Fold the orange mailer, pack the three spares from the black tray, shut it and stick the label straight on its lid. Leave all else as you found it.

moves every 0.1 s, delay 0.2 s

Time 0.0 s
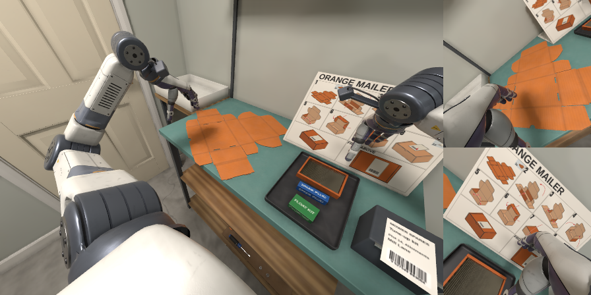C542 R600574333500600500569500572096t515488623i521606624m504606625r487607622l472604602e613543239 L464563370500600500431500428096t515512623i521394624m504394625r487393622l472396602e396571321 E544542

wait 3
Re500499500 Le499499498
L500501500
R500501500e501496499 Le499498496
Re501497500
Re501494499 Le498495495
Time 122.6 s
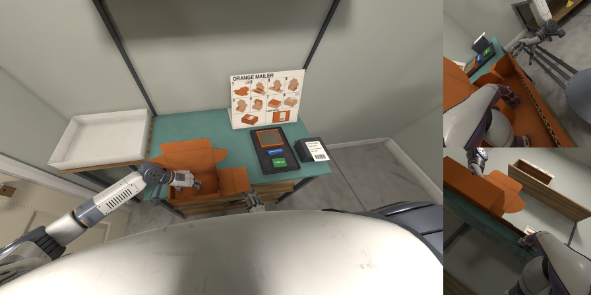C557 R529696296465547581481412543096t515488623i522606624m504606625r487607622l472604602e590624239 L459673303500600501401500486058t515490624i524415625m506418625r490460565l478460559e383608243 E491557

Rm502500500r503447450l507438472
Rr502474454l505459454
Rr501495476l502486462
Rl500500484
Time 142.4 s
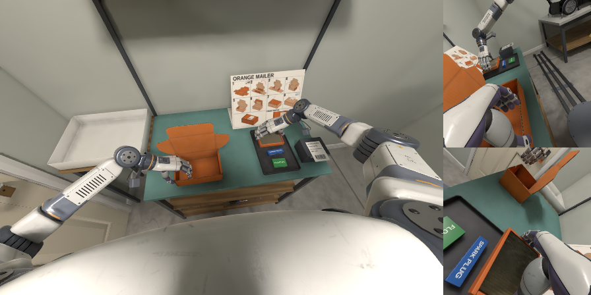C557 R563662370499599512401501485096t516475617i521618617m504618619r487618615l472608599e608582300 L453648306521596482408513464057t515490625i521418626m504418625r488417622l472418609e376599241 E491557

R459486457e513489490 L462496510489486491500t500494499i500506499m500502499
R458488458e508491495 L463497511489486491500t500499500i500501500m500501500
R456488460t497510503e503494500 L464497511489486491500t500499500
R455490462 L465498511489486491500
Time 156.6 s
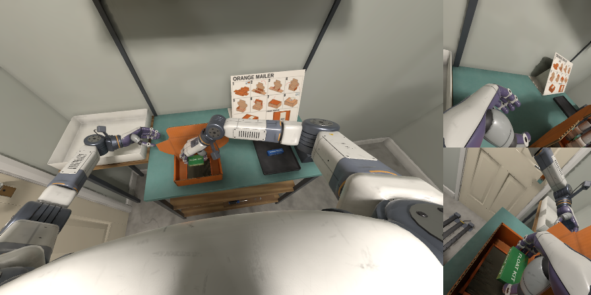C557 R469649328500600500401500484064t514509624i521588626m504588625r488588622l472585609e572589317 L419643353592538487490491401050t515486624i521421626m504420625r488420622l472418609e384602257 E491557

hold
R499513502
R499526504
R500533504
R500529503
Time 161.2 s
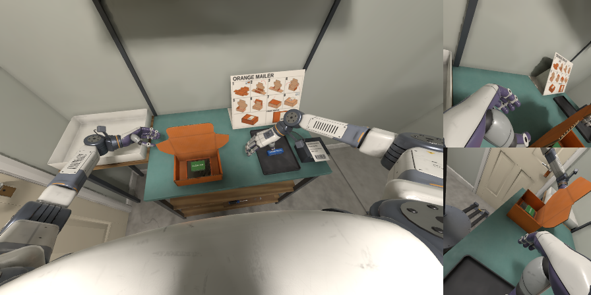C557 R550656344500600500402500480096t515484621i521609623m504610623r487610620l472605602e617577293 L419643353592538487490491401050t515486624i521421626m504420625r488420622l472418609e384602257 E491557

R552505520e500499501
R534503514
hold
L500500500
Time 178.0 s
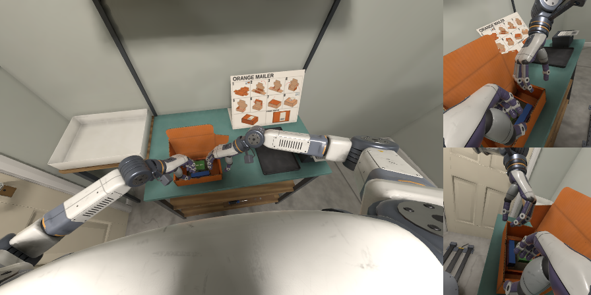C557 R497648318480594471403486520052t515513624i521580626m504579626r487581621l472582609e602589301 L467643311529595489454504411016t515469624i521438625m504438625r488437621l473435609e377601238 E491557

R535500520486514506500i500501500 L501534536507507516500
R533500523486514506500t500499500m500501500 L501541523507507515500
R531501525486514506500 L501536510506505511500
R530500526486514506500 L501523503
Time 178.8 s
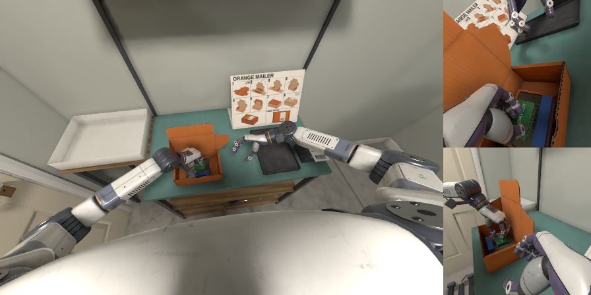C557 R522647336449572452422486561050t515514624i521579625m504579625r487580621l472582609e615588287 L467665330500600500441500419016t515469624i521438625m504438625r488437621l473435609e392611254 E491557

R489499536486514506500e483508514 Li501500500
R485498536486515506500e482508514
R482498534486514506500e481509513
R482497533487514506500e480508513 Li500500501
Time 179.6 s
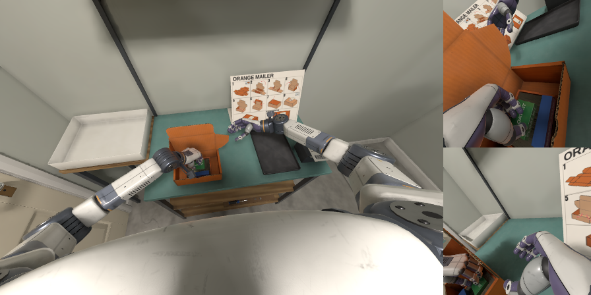C557 R512643364421542456453504588050t515514624i521579625m504579625r487580621l472582609e601595297 L467665330500600500441501419015t515469624i521439625m504438625r488437621l473435609e392611254 E491557

R499501503499501500500 Lt500497500i500501500
Lt500498500
R501501501 Lt500499500
Li500499500
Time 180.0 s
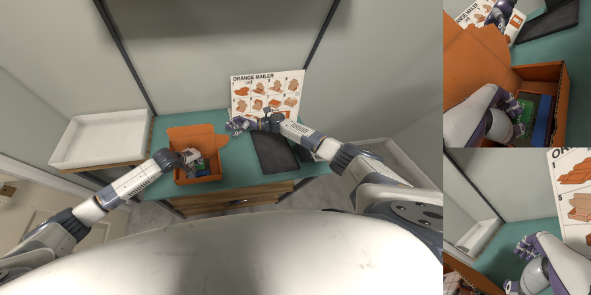C557 R510643368417537459459509591050t515514624i521579625m504579625r487580621l472582609e597597299 L467665330500600500441500419012t515467624i521440625m504439625r488437621l473435609e392611255 E491557

Lt501500500m500499500
R500502502
hold
hold
Lt500499500
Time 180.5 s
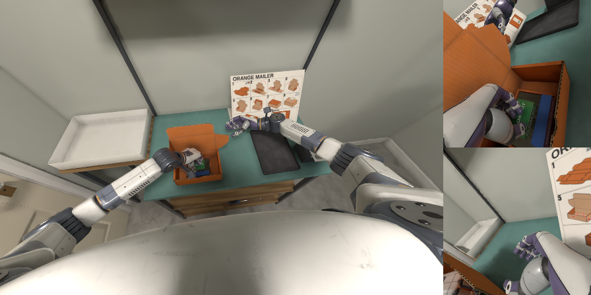C557 R510643368417537459459509591050t515514624i521579625m504579625r487580621l472582609e598597299 L467665330500600500441500419013t515467624i521440625m504438625r488437621l473435609e392611255 E491557

hold
hold
L499509500
L499511500t500498500
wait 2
Lm500501500
hold
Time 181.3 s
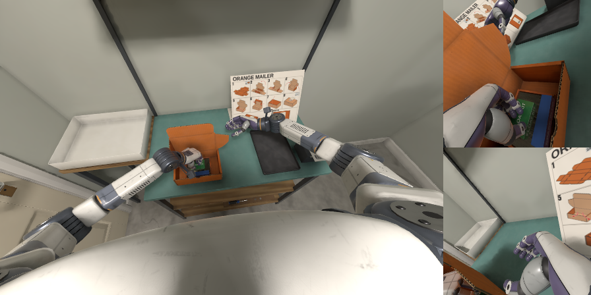C557 R510643368417537459459509591050t515514624i521579625m504579625r487580621l472582609e597597300 L467665330500600500441500419013t515467624i521440625m504438625r488437621l473435609e392611255 E491557

hold
R481501501500501500500
R465501496
R470501481 Lt500499500m500499500
R490502467t500499500i500501500m500501500r500501500l500501500
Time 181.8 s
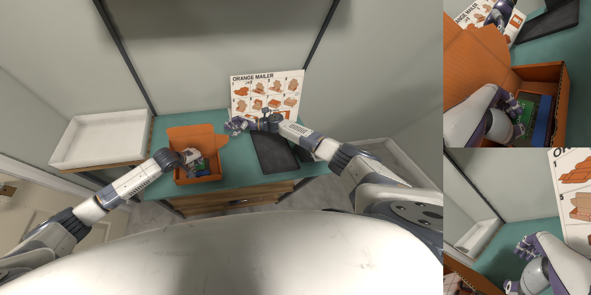C557 R505643368417537459460509591050t515514624i521579625m504579625r487580621l472582609e596597300 L467665330500600500441500419013t515467624i521440625m504439625r488437621l473435609e392611255 E491557

R499505457e526499479
R493506457r500500501e520500482 Lt500498500
R480505465r500499500e507502491 Lt500497500i500501500
R469503475t500500501i500496501m500495500r500495500l500496500e497503500 Lm500501500
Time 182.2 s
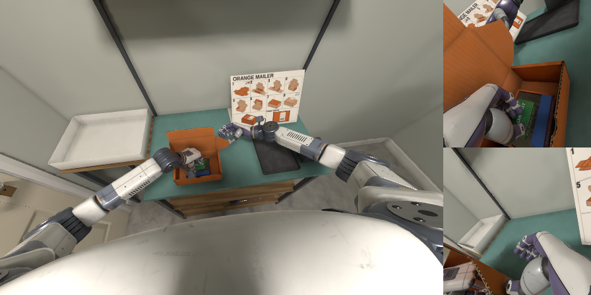C557 R500644354416538460460509591048t515517624i521580625m504580625r487581621l472582609e601598295 L467665330500600500441500419013t515467624i521440625m504438625r488437621l474436609e392611255 E491557

R467499487t501505500i500497500m500498500e490501508 Lt501496500
R472497497t501515498i500493499m500496499r500495500l500495500e488500512 Lt501497500
R479496503t503527493i499486497m500493498r500495500l500495500e489499511 Lt501498500i500499500
R484498504t503522494i500488498e491499510 Lt500499500m500499500
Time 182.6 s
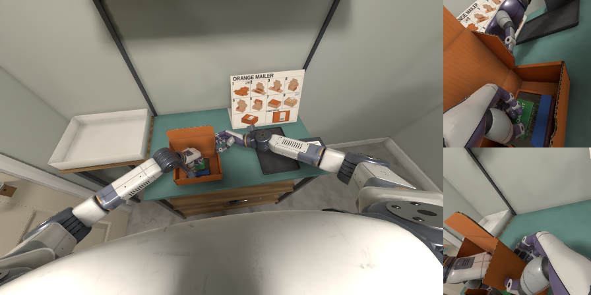C557 R490644345417537460460509591042t514520624i521577625m504577625r487577622l472579609e601599294 L467665330500600500441500419012t515466624i521440625m504439625r488437621l473435609e392611255 E491557

R487499505t502513497i500490499m500494500r500495500l500495500 L499511500t501500500
R488499505t501507499i500490499m500495500r500495500l500495500
R489500505t501506499i500490498m500495500r500495500l500494500
R491500505t501508498i500490498m500494499r500495500l501495500 Lt500498500
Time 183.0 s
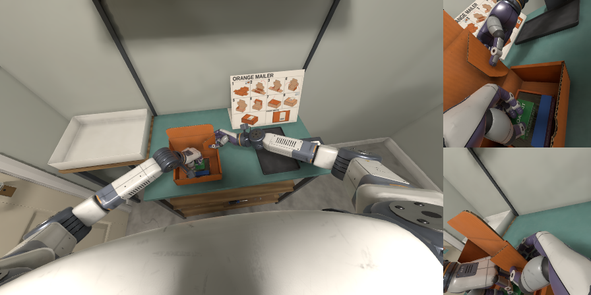C557 R484643346416537460460509591015t515539620i521567624m504570624r487571622l472573609e597598298 L467665330500600500441500419013t515467624i521440625m504438625r488437621l473435609e392611255 E491557

R492501504t501510497i500492498m500495499r500495500l501495500 Lt501496499i500501500m500501500
R494501504t501511496i500493498m500495499r500496500
R494501503t502514495i500492498m500496499r500497500l500497500
R496501502t502515495i500491498r500498500l500498500
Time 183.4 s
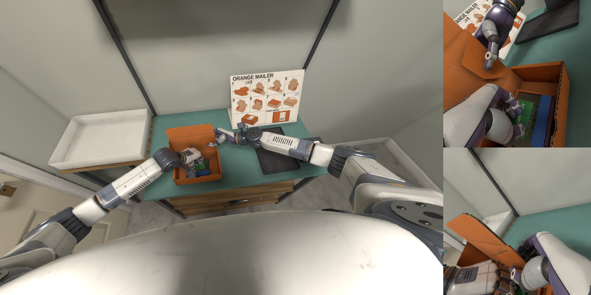C557 R481643347416537460460509591006t515540621i521560623m504563623r487564622l473566609e595598300 L467665330500600500441500419013t514468624i521440625m504439625r488437621l473435609e392611255 E491557

R498501500t502516494i500490497m500497499r500498500l500498500 Lt502495499
R502501498t501512495i500492497
R505501498t500504499i500497499m500499500r500500499l500501500
R508502499t500499500i500500499m500500499r500501500
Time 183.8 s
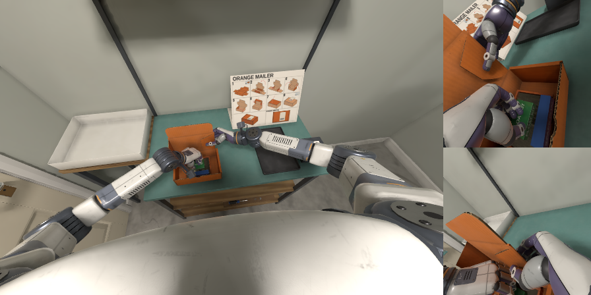C557 R481643347416537460460509591005t515542621i521561624m504562623r487562622l473564609e595599300 L467665330500600500441500419013t514468623i521441625m504439625r488437621l473435609e392611255 E491557

R515502502t500497500i500502500m500501500r500502500l500504500
R524502504t500500499i500498499m500498499r500499500l500501500 Lt502495500
R534502507t500500499i500499499m500500499r500500499l500502500
R538502508t500490501i500507501m500507500r501505499l500510500
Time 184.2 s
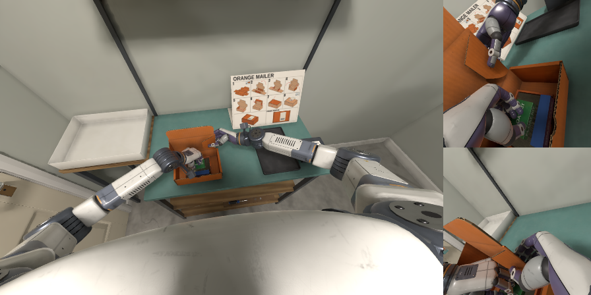C557 R485643347416537460460509591011t515538622i521564624m504565624r487565622l473566609e597599298 L468665330501600501441501419012t514467623i521440625m504439625r488437621l473435609e393611255 E491557

R528502507t500482502i499513501m500512500r500513499l500511500 Lt501497500
Ri499515501m500510501r500511500l500509500 Lt501498500
Rt500490501i500506500m500504501r500506500 Lt501499500i500499500m500499500
Rt500495501i500500501 Lt502500500
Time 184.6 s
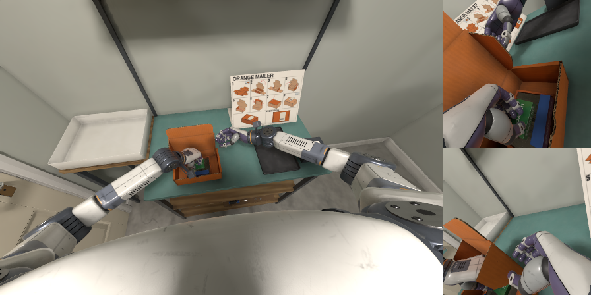C557 R497643349416537460460509591032t515526623i521573625m504573624r488573621l473576609e603598293 L467665330500600500441500419011t514466624i521441625m504439625r488437621l473435609e392611255 E491557

hold
Lt501501501i500498501
Lt501499500i500499500
R501500502500500499500t500497500i500503499m500503500r500502500l500503500 L499510499t502498500
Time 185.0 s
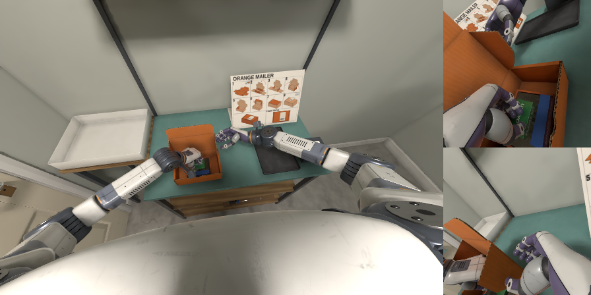C557 R497643349417537460460509591042t515519624i521576626m504575625r488576621l472578609e603598293 L467665330500600500441500419012t514466623i521440624m504439625r488437621l473435609e392611255 E491557

R503497503503496494500i500503500e505482512 L499504499t502499500r500499500
R506492504505492488500t500495500i500505500m500506500r500505500l500505500 L499497499t501503501i500497501m500498501r500498500l500498500
R508489505507490484500 L499490500t501505501i500496501m500497501r500497500
R509489503507490483500t501495500i500505500m500505500r500505500l500505500 L500483499t500505501i500496501l500498500
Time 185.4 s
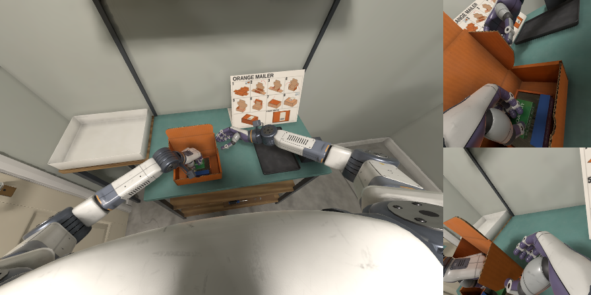C557 R498642349420543458457508590047t515516624i521578625m504578625r488578621l472580609e604596294 L467665330500600500441500419012t514466623i521439624m504438625r488437621l473435609e392611255 E491557

R509488502507490484500t501496500r500504500 L501471495m500498500
R509489502507490484500t500495500i500505500m500504500r500505500l500504500 L499465488t500501500i500499500m500500499r500501500
R509490503507490484500t500495500i500504500m500504500r500504500l501501500 L488472475r500501500
R509490503507490483500t500495500i500505500m500505500r500505500l500504500 L475487461i500501500e468481469
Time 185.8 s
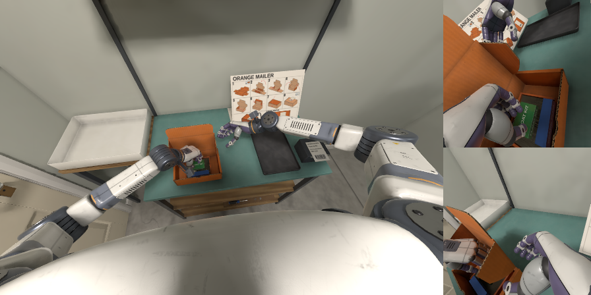C557 R502638349438563453447511584057t515511624i521583625m504583625r488584621l472586609e606581303 L467656328500600500441500419020t515471624i521435626m504435625r488434621l473433609e391610255 E491557

R508489502507490483500t500495500i500504500m500504500r500504500l501502500 L467495453e462474459
R505488501508491484500t500495500i500505500m500505500r500505500l500503499 L466496451499500499500m500500501
R500485500511495486500t500495500i500505500m500505500r500505500l500505498 L466496452496500494500
R495482501514499487500t500495500i500505500m500505500r500505500l500506498 L465497456491500489500
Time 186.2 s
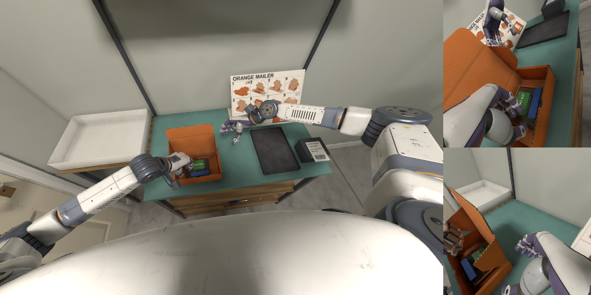C557 R507635350460579453440516578069t515505624i521589626m504588625r488589621l473590609e605570308 L458650313500600500441500419020t515471624i521436625m504436625r488435621l473433609e380603244 E491557

R491481502516502489500t500494500i500505500m500506500r500505500 L462498471489500486500
R490482502516503490500t500497500i500503500m500503500r500503500l499505498 L459500487488500485500
R490483502515503491500t500494500i500506500m500506500r500506500l499506497 L462503512489499485500
R491482502515503491500t500497500i500503500m500501500r500501500l500502499 L470505535489499485500
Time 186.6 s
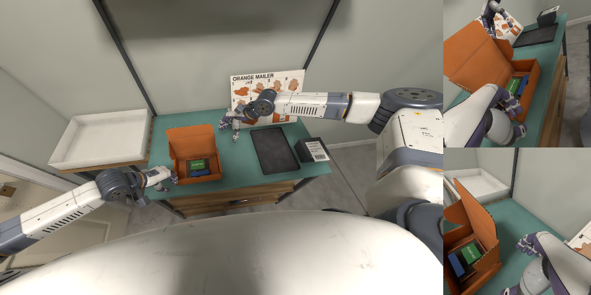C557 R505628352476592470441511580082t515498624i521595626m504595625r488596621l473595607e604560313 L444649297515598489441500419020t515471624i521436625m504436626r488435621l473433609e365584229 E491557

R491482503516503490500t500493499i500507499m501508500r500507500l500506497 L478507551489499485500
R490481503517504490500t500497499i500503499m501502500r500503500l500501499 L481507556489500484500
R485486502516507493500t500495499i500504499m500506500r500506500l500504498 L480507556489500484500
R478493500515511497500t500500501i501500500m500500501r500501500l500501500 L479507555488500483500
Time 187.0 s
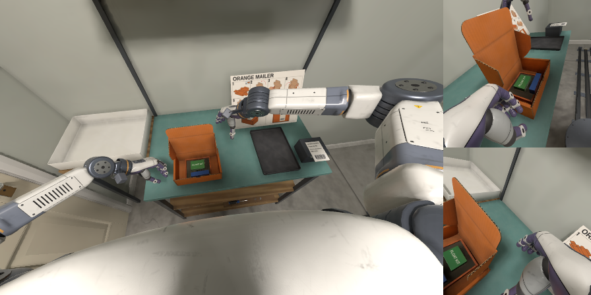C557 R502621353488599492446500584094t515493624i521602625m504601625r488601622l472601604e601557315 L433651310534590475442500419020t515471624i521436625m504436626r488435621l473433609e364580234 E491557

R475500499512512500500t500497500i500502500m500504500r500503500l500502499e472513514 L481508551489500485500
R476501500511512502500m500502500l500501499e470513513 L483508547490499487500
R479502500510512502500i500502500m500503500r500502500l500502499 L485508543491499489500
R482502499508510502500r500501500 L488506534494499492500
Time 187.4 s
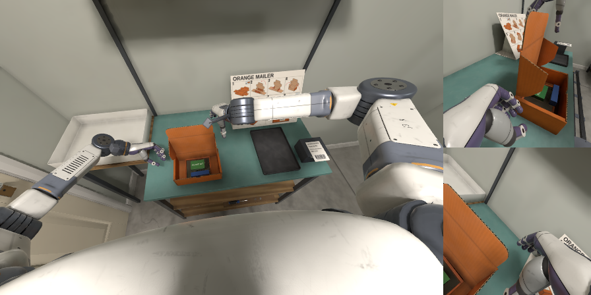C557 R494618354492599512458485590096t515490624i521604625m504604625r488605622l472603603e592559320 L426653331553575462441500419020t515471624i521436625m504436626r488435621l473433609e375594251 E491557

R485501499507508501500 L492504527497500495500
R488500499506506501500 L493504523498500498500
R488501499505506501500 L493504524498500499500
R487502499505506501500 L497506523498500499500
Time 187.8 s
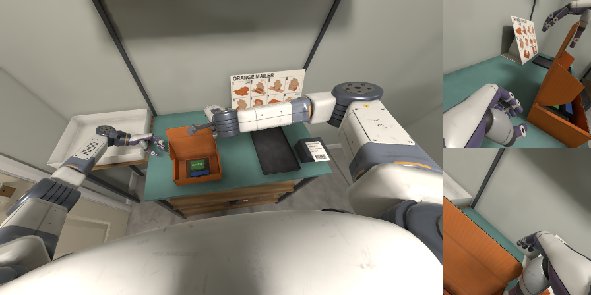C557 R487618354492597525471474592096t515488623i521604625m504606626r487606622l472604602e582564323 L422654344562566457442501419020t515471624i521436625m504436626r488435621l473433609e387597270 E491557

R481502499506507501500t500499500 L512508521
R476502498507508501500e464511505 L528510519e541489535
R469504496506507501500e459510504 L538512513e523503512
R462505494e456509503 L544512506e504516489
